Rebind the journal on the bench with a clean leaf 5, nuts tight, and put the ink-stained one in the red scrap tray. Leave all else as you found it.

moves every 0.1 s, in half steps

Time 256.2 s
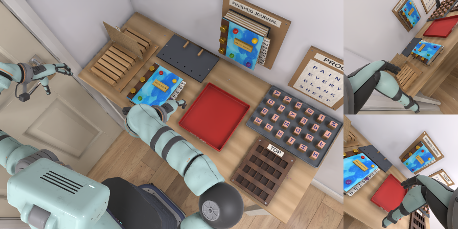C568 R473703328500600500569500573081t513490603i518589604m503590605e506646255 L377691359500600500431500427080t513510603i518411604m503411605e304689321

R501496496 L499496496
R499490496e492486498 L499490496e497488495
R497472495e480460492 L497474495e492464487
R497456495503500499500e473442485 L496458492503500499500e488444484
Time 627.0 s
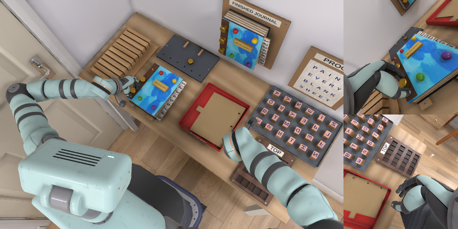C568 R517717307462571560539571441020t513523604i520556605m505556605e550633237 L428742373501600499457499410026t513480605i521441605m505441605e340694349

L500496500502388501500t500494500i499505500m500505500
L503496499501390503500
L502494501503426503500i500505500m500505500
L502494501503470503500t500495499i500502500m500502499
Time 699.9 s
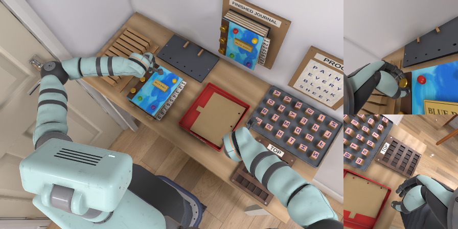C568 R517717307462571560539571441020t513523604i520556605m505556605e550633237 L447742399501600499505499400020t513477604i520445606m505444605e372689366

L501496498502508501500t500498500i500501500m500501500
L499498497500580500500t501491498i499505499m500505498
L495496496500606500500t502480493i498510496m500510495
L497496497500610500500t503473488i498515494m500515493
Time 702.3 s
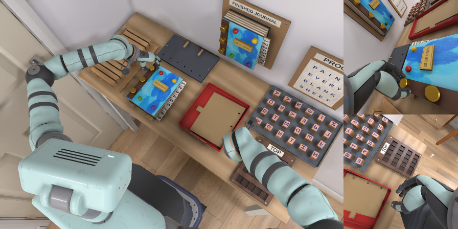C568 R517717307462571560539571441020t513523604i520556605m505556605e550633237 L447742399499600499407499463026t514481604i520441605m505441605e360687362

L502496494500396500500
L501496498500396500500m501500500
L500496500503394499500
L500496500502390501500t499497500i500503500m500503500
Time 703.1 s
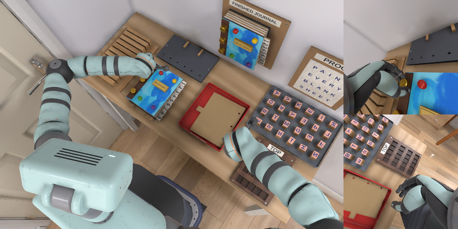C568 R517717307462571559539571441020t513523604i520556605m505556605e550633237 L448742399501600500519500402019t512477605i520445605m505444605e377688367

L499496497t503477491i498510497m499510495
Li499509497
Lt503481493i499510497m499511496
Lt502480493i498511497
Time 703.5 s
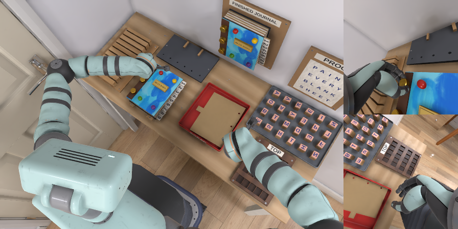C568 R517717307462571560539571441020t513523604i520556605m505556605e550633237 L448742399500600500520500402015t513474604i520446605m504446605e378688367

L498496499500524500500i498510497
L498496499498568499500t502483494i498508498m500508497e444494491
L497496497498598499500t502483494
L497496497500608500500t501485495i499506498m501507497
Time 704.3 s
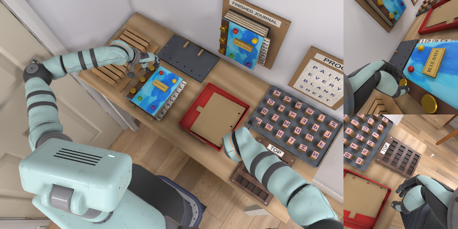C568 R517717307462571560539571441020t513523604i520556605m505556605e550633237 L447742399498600499409498459016t513474604i520446605m505445605e359685362

L500496500501604498500i499509497m500510496
L501496498499606497500
L501496498499608497500t500483494m499508497
L501496496499610497500t500484495i499508498
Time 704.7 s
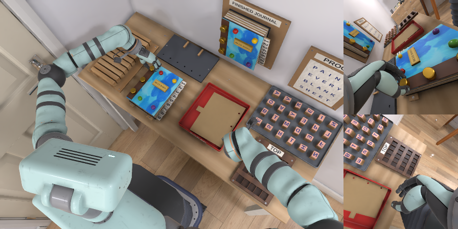C568 R517717307462571560539571441020t513523604i520556605m505556605e550633237 L447742399499600500407499538016t514474604i520446605m505446605e368691364

L503496497498610499500
L503496497500610500500
L502496494500594500500t500490497i499505498m500504498
L502494494500552500500t500498500i500501500m500501500
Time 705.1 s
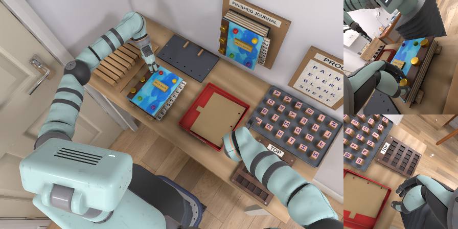C568 R517717307462571559539571441020t513523604i520556605m505556605e550633237 L447742399500600500455500589016t514475604i520446605m504446605e390693367

L501496496500500500500t500501500i500499500m500499500
L499496496502444501500t499501500i500498500m500498500
L499496496501406503500t499501499i500498500m500497500e403502495
L497496497500394500500t500501499i500497500m500496500
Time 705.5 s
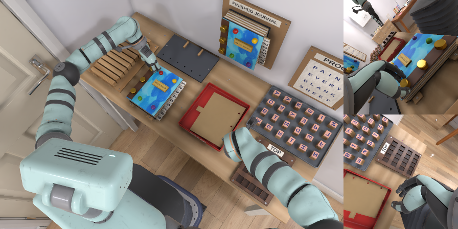C568 R517717307462571560539571441020t513523604i520556605m505556605e550633237 L447742399498600500419498559022t513478604i521444605m504444605e380693367

L499498497501392498500t501501499
L501496498501390498500
L499496497501390498500t500502500
L499498496501396498500i499499500m501500500
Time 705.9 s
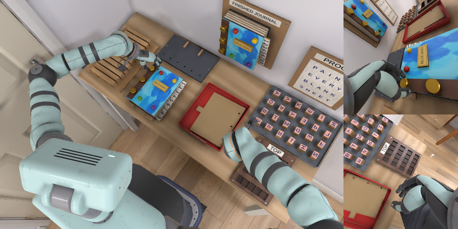C568 R517717307462571560539571441020t513523604i520556605m505556605e550633237 L447742399498600500402498480025t514480604i521442605m505441605e362688363

L500498494499402497500t499501501
L501498496499400497500
L501496498500396500500
L500494500502392501500
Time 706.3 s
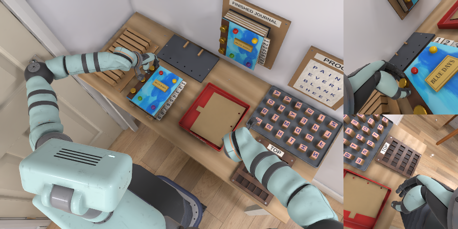C568 R517717307462571560539571441020t513523604i520556605m505556605e550633237 L447742399500600498443498418026t513480605i520441605m505441605e361684363

L500496500502390501500t500497500i500502500m500502500
L500496500502390501500t500494500i500505500m500504500e579508521
L500494500504406501500m500504500
L500496500503482503500t500499500i500501500m500499500
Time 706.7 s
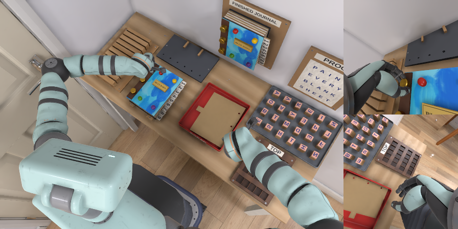C568 R517717307462571560539571441020t513523604i520556605m505556605e550633237 L448742399501600500508500400019t512477605i520445605m505444605e374685367

L499498497499564502500t501491497i500503499m500503499
L496498499500600500500t502480492i499508497m499508496
L496498499500608500500t503474488i498512495m499514494
L496496499500608500500t502473488i498513495m499514494
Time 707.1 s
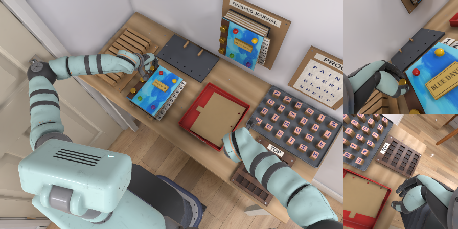C568 R517717307462571560539571441020t513523604i520556605m505556605e550633237 L447742398499600499439499421014t515472603i520446604m504444604e363685364

L497496501500606500500t501472486i498515495m500516493
L499496502500602500500t500471486i498515495
L499496502501600498500t500472486m500516493
L499496502499602497500t499474488i498512496m500515494
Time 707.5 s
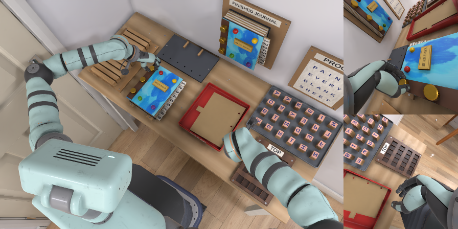C568 R517717307462571560539571441020t513523604i520556605m505556605e550633237 L447742399499600500401499486013t516473604i520447604m504445604e360685363

L501496503498606499500t498477490i498510496m500513495
L502496501499610497500t497480492i499509497m501511496
L504496499499610497500t496482493i499508497m501509496
L504496499498610499500t496485495i499507498m500509497
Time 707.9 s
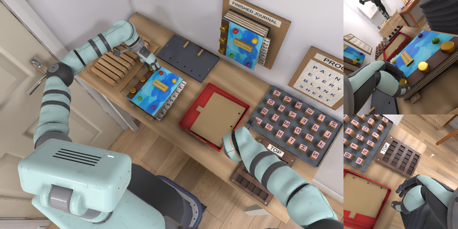C568 R517717307462571560539571441020t513523604i520556605m505556605e550633237 L447742399499600500422500562015t515474604i520447604m505445605e375692366

L505494497500608500500t496487495i499506498m500507497
L503494497500578500500t498494498i499503499m500504499
L503494497500536500500t501500500i500499500m501500500
Lt501500500m500499500
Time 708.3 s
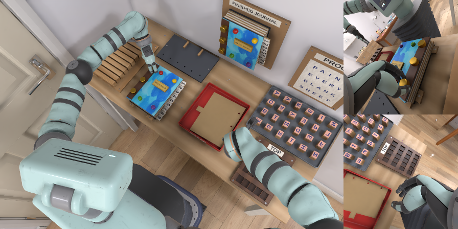C568 R517717307462571560539571441020t513523604i520556605m505556605e550633237 L447742399499600500458499591018t516476604i521446605m506444605e393692367

Lt500501500i500499500m500498500
L501496496t499501500i500498500m499498500
Lt499502500i500497500m500497500
Lt499502500i500497500m500499500
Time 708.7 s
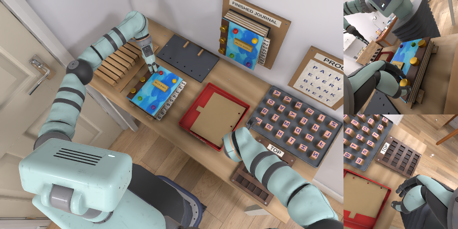C568 R517717307462571560539571441020t513523604i520556605m505556605e550633237 L447742399499600500458500591022t516478604i521443605m505442605e393692367

Lt499502499i500499500
L499496496500486500500i500501500
L499498496500446500500
L497498497500408500500
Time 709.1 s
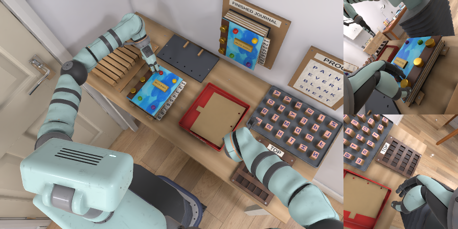C568 R517717307462571560539571441020t513523604i520556605m505556605e550633237 L448742399498600500435499576024t515480604i521443605m505442605e387692367

L496496499501392498500t500499500
L496496499501390498500
L499496497501390498500t499501501i500499500e416474482
L501498498501392498500t498501501i500498500m500499500
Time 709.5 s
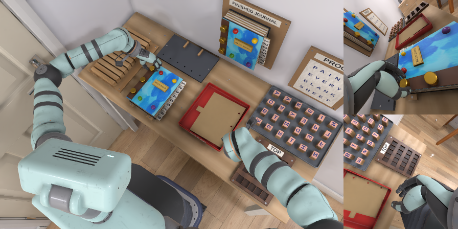C568 R517717307462571560539571441020t513523604i520556605m505556605e550633237 L447742399498600500400498503024t515480604i521443605m505442605e365690364

L501496498501396498500
L499496496501400498500t498500500
L499496496500400500500
L501496498500396500500
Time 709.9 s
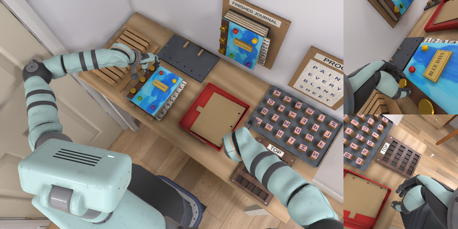C568 R517717307462571560539571441020t513523604i520556605m505556605e550633237 L447742399499600498427498432026t513480604i521442605m505441605e360683362

L500496500503392499500
L502496501503390499500t500498500i499501500m500502500
L500496500502390501500t500496500i499504500m500505500
L501496498502400501500t500496500
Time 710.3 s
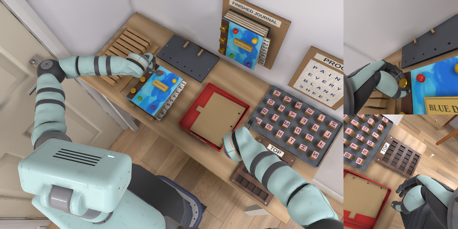C568 R517717307462571560539571441020t513523604i520556605m505556605e550633237 L447742399501600499500499400021t513478604i520444605m505444605e371686366

L501494498501474503500t500496500m500504500
L499496497501560503500t500496499m500503499
L495498496500600500500t502479492i499509497m500510495
L494496498500608500500t503466483i498516494m499517491
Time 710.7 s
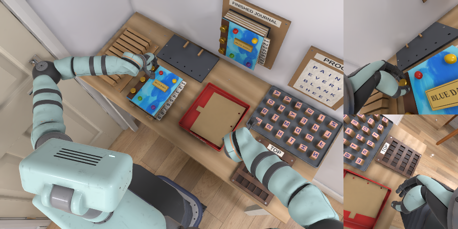C568 R517717307462571560539571441020t513523604i520556605m505556605e550633237 L448742399500600499459499409015t515473603i520446605m505444605e366686365

L496498499500608500500t503467483i498516494m499518491
L498496499500606500500t501470485i498516494m499519491
L499496502500602500500t501472486i498514495m500518492
L499496504500598500500t500474488i498512496m501517493
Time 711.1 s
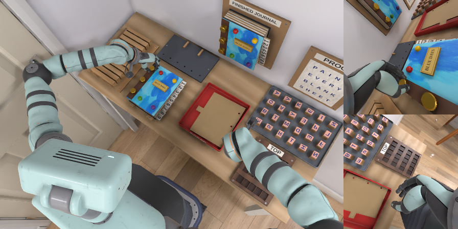C568 R517717307462571560539571441020t513523604i520556605m505556605e550633237 L447742399498600500406498466013t516473603i520448604m503446605e360684362

L499496504499600497500t499477490i498509497m502514494
L502496501499606497500t497480492i498508497m501511495
L502496501499610497500t496484494i498506498m500510496
L503496499498610499500t496486496i499505499m500508497
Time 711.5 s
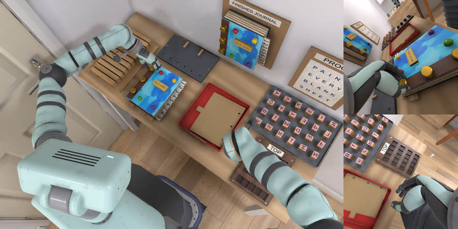C568 R517717307462571560539571441020t513523604i520556605m505556605e550633237 L447742399499600500410499544015t515474604i520447604m505445605e370691365

L504496499498610499500t495488496i499504499m500507497
L505496497498610499500t496489497
L505494497500582500500t498494498i499502499m500503499
L505494497500538500500t501499500i500499500m499500500
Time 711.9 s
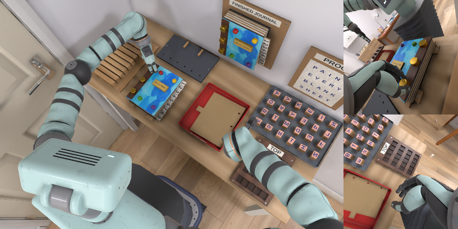C568 R517717307462571559539571441020t513523604i520556605m505556605e550633237 L447742399499600500456500590016t515475604i520447605m505445605e391692367

L504496495500482500500t501500500m500499500
L502496494500430500500t499501500i500499500m500498500
L499496496501400498500t499501499i500498500m500497500
L499496497501392498500t499501499i500497500m500496500
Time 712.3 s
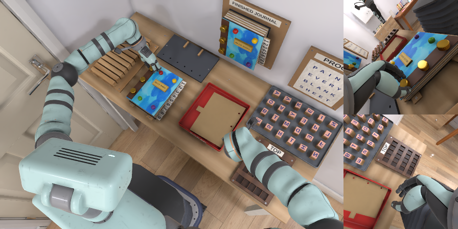C568 R517717307462571560539571441020t513523604i520556605m505556605e550633237 L447742399498600500416498554022t515478604i520445605m505443605e378693366

L499496497501390498500t500501499i500498500m500498500
L501496498501390498500e425468485
L501496498501392498500t499502500i500499500
L499498496499396497500
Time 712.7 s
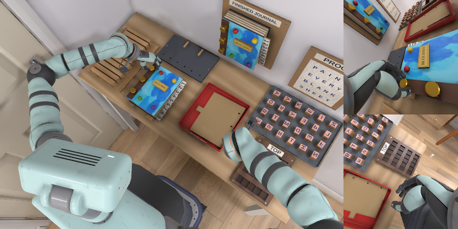C568 R517717307462571560539571441020t513523604i520556605m505556605e550633237 L447742399498600500403498474025t514480604i520443605m505441605e361687363

L499496496499398497500t499501501i500498500
L501496496500396500500t499501501
L500496500503394499500
L501496503503392499500t499500500
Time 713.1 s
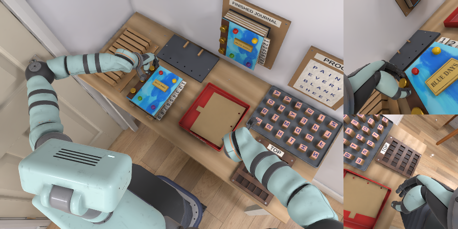C568 R517717307462571560539571441020t513523604i520556605m505556605e550633237 L447742399500600499450499413027t514481605i520441605m505441605e362684363

L502496501502390501500t499495500i500504501m500505500
L500496500501388503500t499494500
L500496500501412503500i500505500m500505500
L501496498503456503500t500497499i499501499m500501499
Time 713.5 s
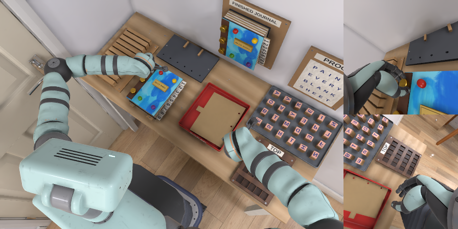C568 R517717307462571559539571441020t513523604i520556605m505556605e550633237 L448742399501600500518499402019t512477605i521445606m505444606e376686367

Lt501488496i499505498m500506497
L497496497500498500500t503479492i498509497m500511495
Lt503475489i498512496m500513494
Lt503473488i498513495m499515493
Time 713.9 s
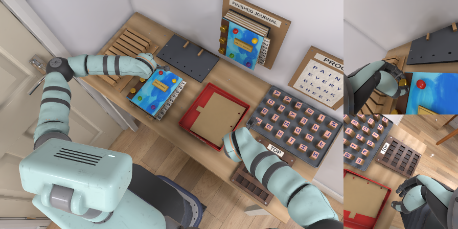C568 R517717307462571560539571441020t513523604i520556605m505556605e550633237 L448742399501600500520500402015t513473603i520446605m506444605e378686367

L498496499499520502500t503475489i498514495
L496496499499564502500t502481493i499510497m499513495
L496496499500596500500t501479492
L496496499499608497500t500478491i498510497
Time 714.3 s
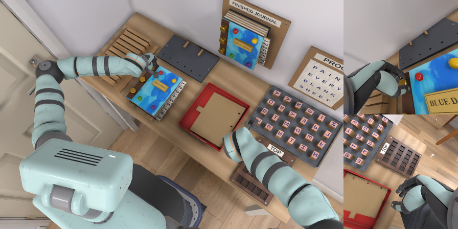C568 R517717307462571560539571441020t513523604i520556605m505556605e550633237 L447742399500600499469499405014t515474604i520447605m504445605e369686365

L499496497499610497500i498509497e443484482
L499496497500608500500t499480492i498509497m500511495
L498496499500604500500t498482493i499508497m501510496
L500496500501602498500t498483494i499507498
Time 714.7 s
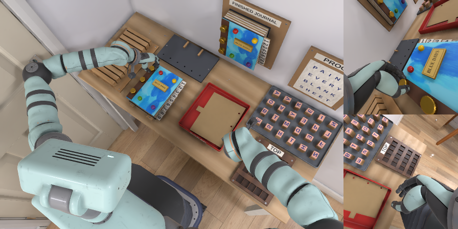C568 R517717307462571560539571441020t513523604i520556605m505556605e550633237 L447742399498600499410498457015t515474604i520447605m505445605e360683362

L499496502501600498500
L502496501499604497500t497483494m500509497
L502496501499608497500t497483494
L503496499499610497500i499506498
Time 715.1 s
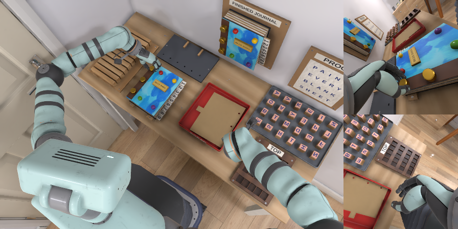C568 R517717307462571560539571441020t513523604i520556605m505556605e550633237 L447742399499600500406499533015t515474604i520447605m505445605e367690364

L503496499499610497500t496484494
L503496497499610497500t496485495m500508497
L503494497500602500500t497489497i499504499m500506498
L503494497502562501500t499497500i500501500m500502500
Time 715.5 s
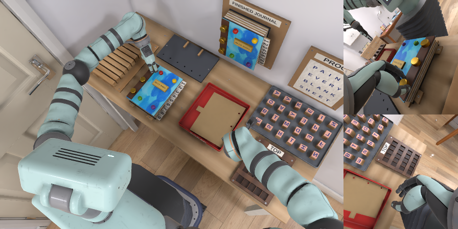C568 R517717307462571559539571441020t513523604i520556605m505556605e550633237 L447742399500600500454500589016t517475604i520446605m505446605e390692367

L504496495502512501500t499500500i500499500m500499500
L502496494500454500500t497501500i500499500m500498500
L499496496500412500500t497501499i500498500m500497500
L499496497500396500500t497501499i500497500m500496500
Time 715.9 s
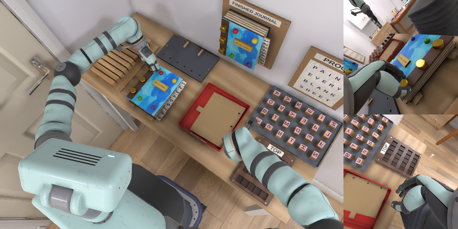C568 R517717307462571560539571441020t513523604i520556605m505556605e550633237 L447742399499600500428499570021t516478605i520445605m505444605e381693367

L498496499501392498500t499501499
L501496498501390498500
L499498497500392500500t500501500
L499498497501394498500t499501500i500499500
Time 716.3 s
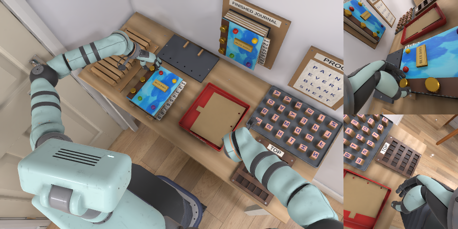C568 R517717307462571560539571441020t513523604i520556605m505556605e550633237 L447742399498600499400498494024t515479604i520443605m505441605e363689363

L499496496501396498500
L502496494501398498500
L503496499501396498500t499501500i500499500
L502496501503392499500
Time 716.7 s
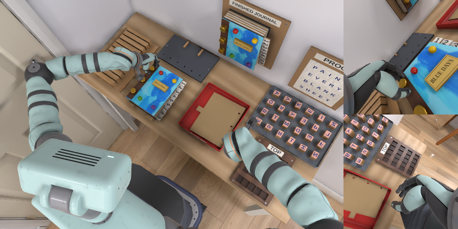C568 R517717307462571560539571441020t513523604i520556605m505556605e550633237 L447742399500600498442499419025t514480604i520441605m505441605e361684363

L500496500502390501500t499500500i500501500m500502500
L500496500502390501500t499497500i500504500m500504500e575508521
L500496500501400503500m500504500
L500496500501474503500t500497501i500504500m500499500
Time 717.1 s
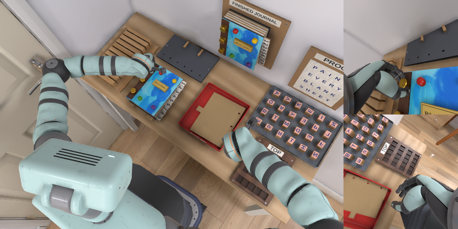C568 R517717307462571559539571441020t513523604i520556605m505556605e550633237 L448742399501600499509499400021t513478604i520445605m505444605e375686367

L499496497501558503500t500498501i500503500
L495496496500600500500t500501500i500499500m500501500
L494496498500608500500t501487496i499506498m500509497
L496498499500608500500t503472488i498514495m499516494
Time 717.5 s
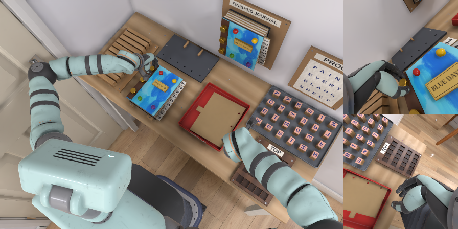C568 R517717307462571560539571441020t513523604i520556605m505556605e550633237 L447742399499600499441499419017t514474604i520445605m505444605e363685364

L500498500498606499500t504466482i497519493m499520491
L500496500498604499500t502469484m499517492
L500496500501604498500t500471485
L502496501501606498500t497473487i497516494m501515493
